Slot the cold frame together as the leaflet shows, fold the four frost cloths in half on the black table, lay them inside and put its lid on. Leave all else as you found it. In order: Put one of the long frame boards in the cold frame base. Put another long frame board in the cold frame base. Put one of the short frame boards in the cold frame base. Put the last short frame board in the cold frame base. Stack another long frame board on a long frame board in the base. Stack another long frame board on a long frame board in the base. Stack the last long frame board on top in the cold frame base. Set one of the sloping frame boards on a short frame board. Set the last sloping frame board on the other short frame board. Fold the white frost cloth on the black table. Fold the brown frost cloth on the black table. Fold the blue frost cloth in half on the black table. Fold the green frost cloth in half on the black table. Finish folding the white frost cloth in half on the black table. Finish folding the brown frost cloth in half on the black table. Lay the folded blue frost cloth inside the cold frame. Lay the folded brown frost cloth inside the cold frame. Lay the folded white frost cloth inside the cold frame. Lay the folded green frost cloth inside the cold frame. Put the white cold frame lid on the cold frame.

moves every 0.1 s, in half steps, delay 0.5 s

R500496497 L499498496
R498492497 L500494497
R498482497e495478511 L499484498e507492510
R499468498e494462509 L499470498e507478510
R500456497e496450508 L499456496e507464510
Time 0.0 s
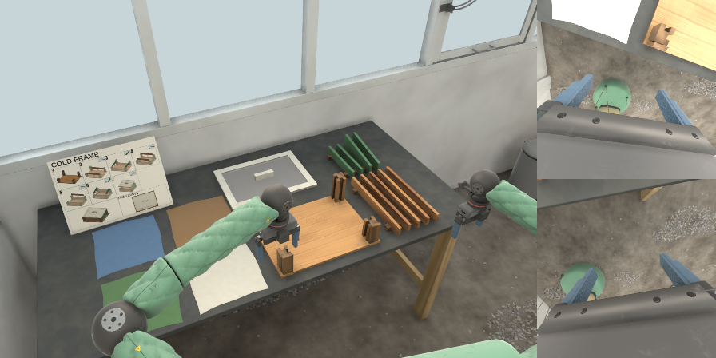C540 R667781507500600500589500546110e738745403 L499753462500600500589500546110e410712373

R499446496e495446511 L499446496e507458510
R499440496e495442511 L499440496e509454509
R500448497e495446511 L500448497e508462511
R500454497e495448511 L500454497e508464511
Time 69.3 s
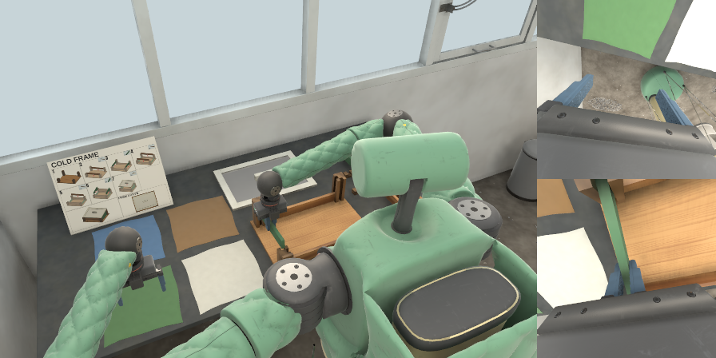C540 R493787521499600504592500539011e610707565 L402756428501600500592499538110e401698301

R502494499
R503494500501500502500
R503492500504500502500
hold
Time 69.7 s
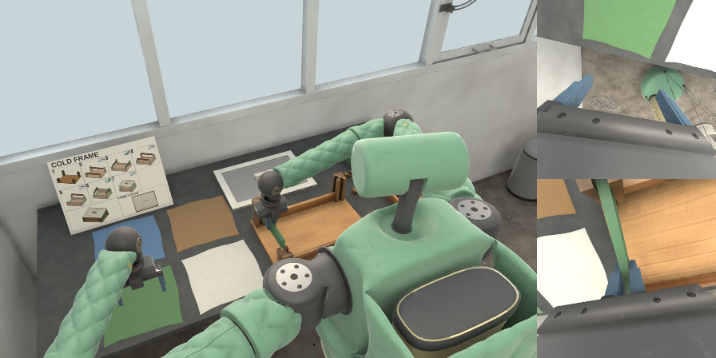C540 R494786521498600505592500539011e610707565 L402756428501600500592500538110e401698301

R502494499
R502494499501500502500
hold
R503494498503500500500
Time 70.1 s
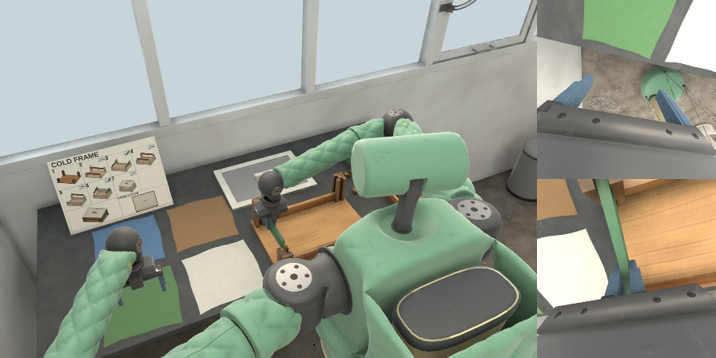C540 R493785521497600506592500539011e610706565 L402756428501600500592499538110e401698301

R502494499503500500500
R502494499504500502500
R503494500
hold
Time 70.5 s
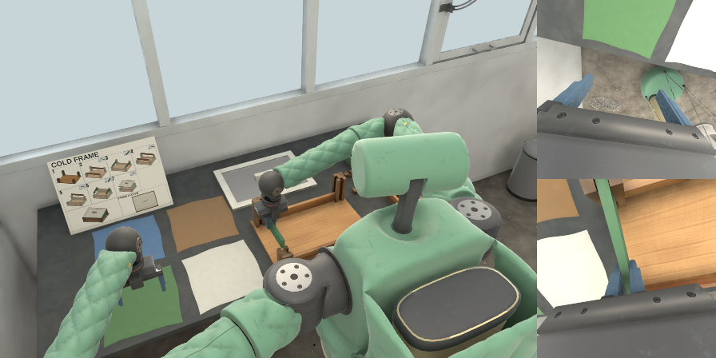C540 R493785521496600508592500539011e610706565 L402756428501600500592499538110e401698301

R502494499503500500500
R502494499
R503492498504500502500
hold
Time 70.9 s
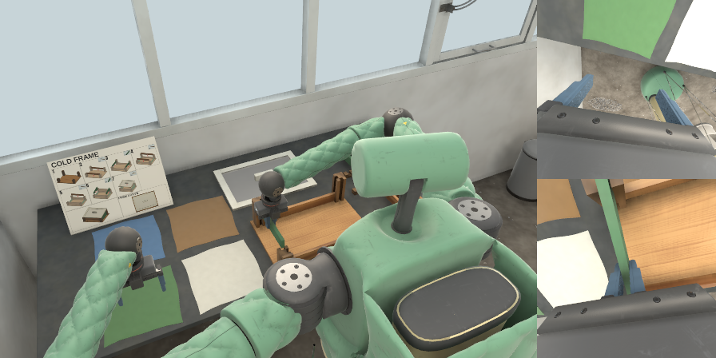C540 R493784521496599510592500539011e610705565 L402756428501600500592499538110e401698301

hold
R502496499
hold
hold
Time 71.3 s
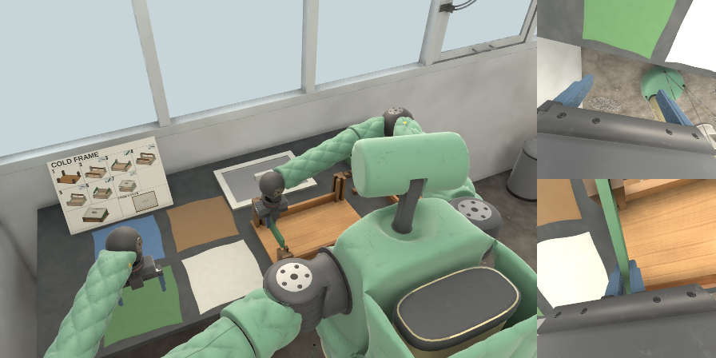C540 R493784522495599512592500539011e609704565 L402756428501600500592500538110e401698301

hold
R503500500
R503504500
R502508499
R502508499
R502506499
R503504498
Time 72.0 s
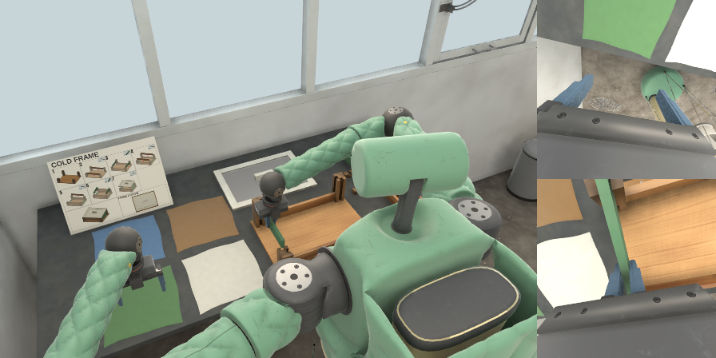C540 R493783521495599512592500539011e609704565 L402756428501600500592499538110e401698301

R503502498
hold
hold
hold
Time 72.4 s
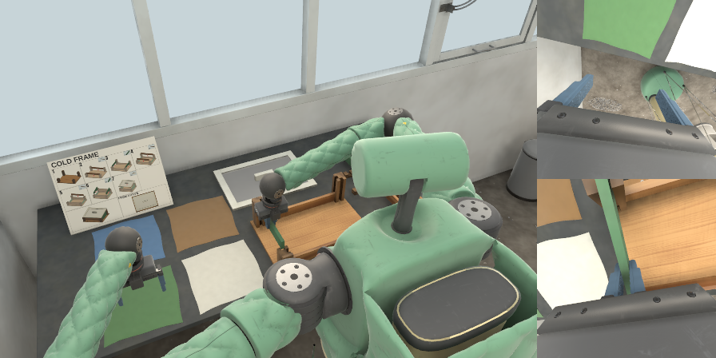C540 R493785522495599512592500539011e609705565 L402756428501600500592500538110e401698301

R502510499
R502520499
R503530500
R503534500e488520497
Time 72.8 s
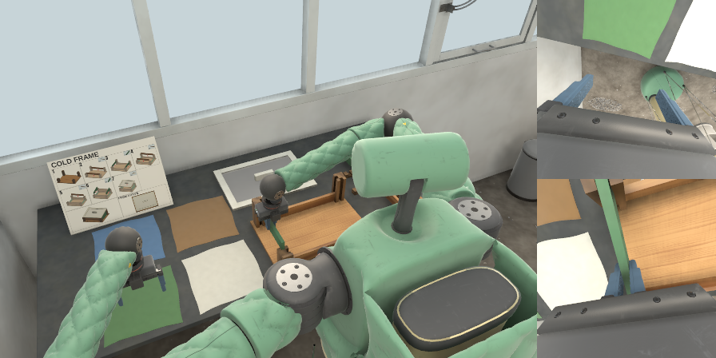C540 R493786521495599512592500539011e609706565 L402756428501600500592500538110e401698301

R502536499e488522497
R503536498e490524497
R503536500e490522497
R503534500
R502534499
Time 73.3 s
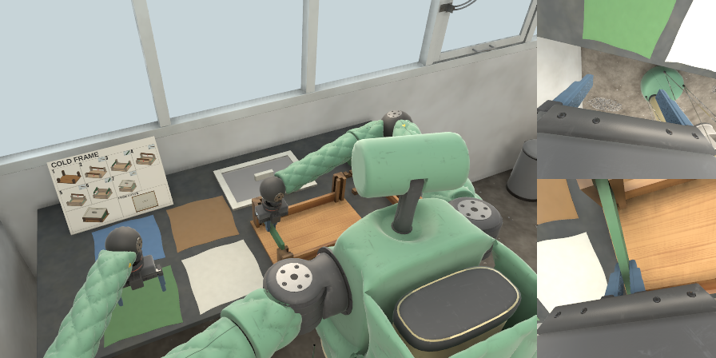C540 R493790522495599513592500539011e609709565 L402756428501600500592500538110e401698301

R503534498
R503530500
R503524500
R503518500
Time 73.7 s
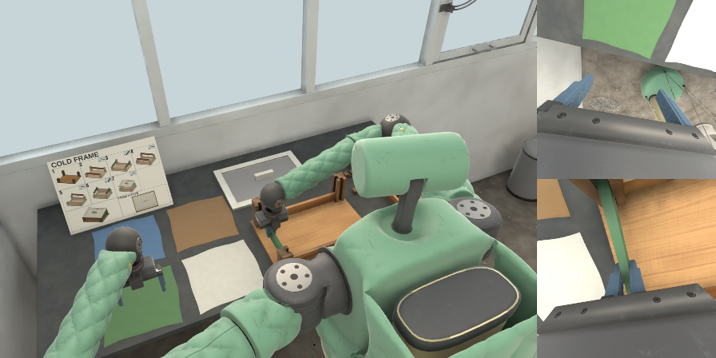C540 R493797522495599512592500539011e608712564 L402756428501600500592500538110e401698301

R503512500
hold
R503504498
hold
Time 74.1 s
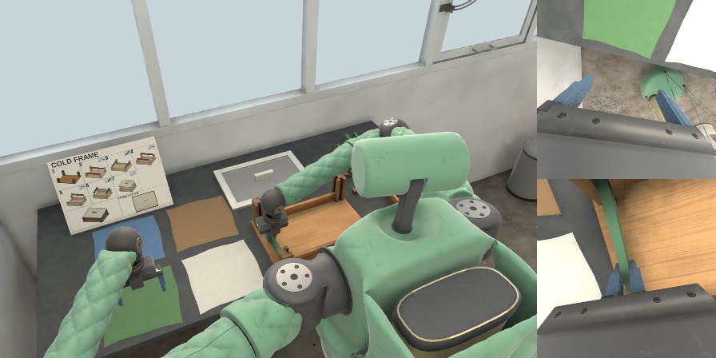C540 R493804522495599512592500539011e608716564 L402756428501600500592500538110e401698301

hold
R504502499500500500516
R504500499
hold
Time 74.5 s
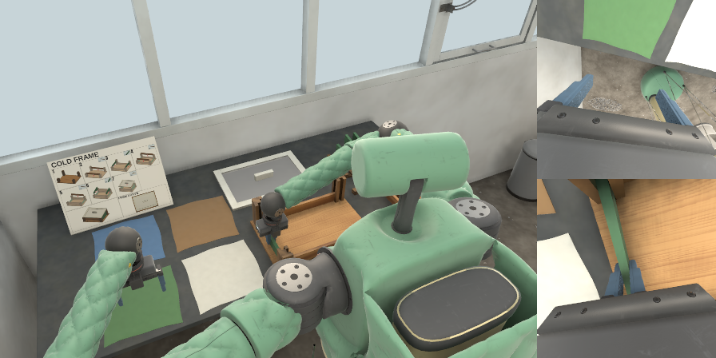C540 R493806522495599512592500539011e608717564 L402756428501600500592500538110e401698301

R502496499
hold
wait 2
R503486500
R503470500
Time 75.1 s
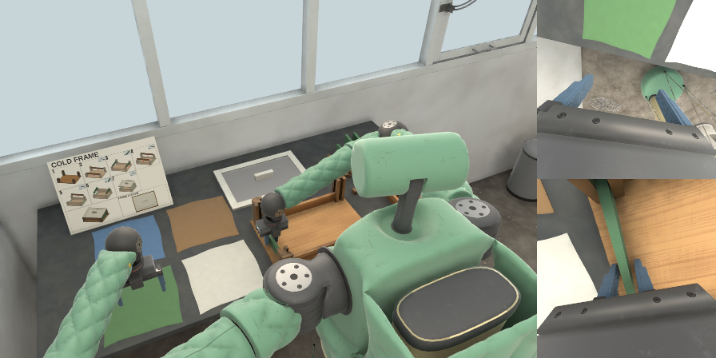C540 R493806521495599512592500539027e608717564 L402756428501600500592499538110e401698301

R502446499e498470504
R502430499e495460504
R502410499e498452504
R503402498e504448505
R504394502e502442503
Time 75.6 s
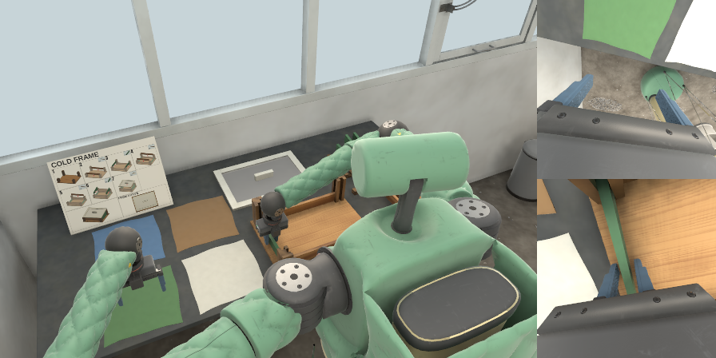C540 R493803522495599512592500539027e608716564 L402756428501600500592499538110e401698301

R509402509e510446503
R525420531
R543440556
R557472572497502500500
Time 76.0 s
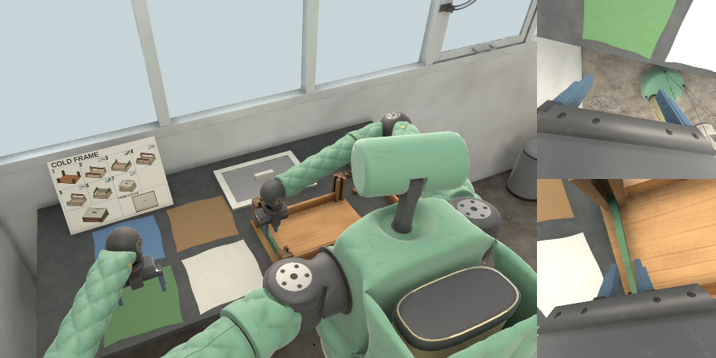C540 R493787522495599513592500539027e609706565 L402756428501600500592499538110e401698301

R562490579e573496499
R564498582497500500500e574498496
R561498581499500498500e573502494 Le490498507
R561496577499500498500e567502494
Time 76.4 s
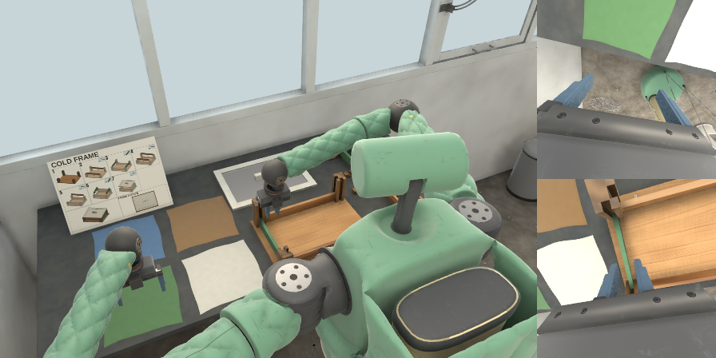C540 R498770528495599513592500539027e618696566 L402756428501600500592499538110e401698301

R562496579499500498500e566500492
R562498579497500500500e565502490
R563498583497500500500e556504489
R561496581499500498500e556502489
